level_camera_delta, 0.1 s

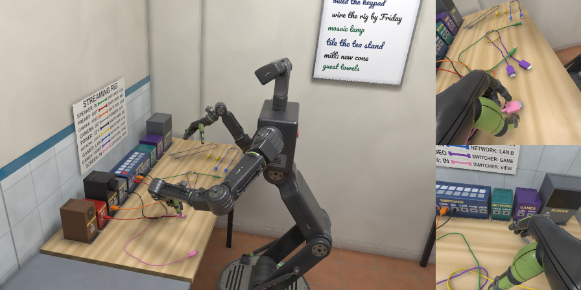R -101 846 1899, -22 88 -42, -87 2 49, 96, tips 15 -12 123, 21 106 124, 4 106 125, -13 107 122, -28 104 102. L -130 978 1420, 35 94 0, -1 1 -100, 14, tips 16 -27 124, 16 -67 125, 7 -43 73, -10 -40 65, -21 -39 59. Base. Camera 1826, 2 42 91, 100 -4 0

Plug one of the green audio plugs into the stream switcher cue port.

R500500500500500500500t500500500r500500500l500500500 L498517510499503501493t500497499i500502499m500500500r500500500l500500499 B500500500
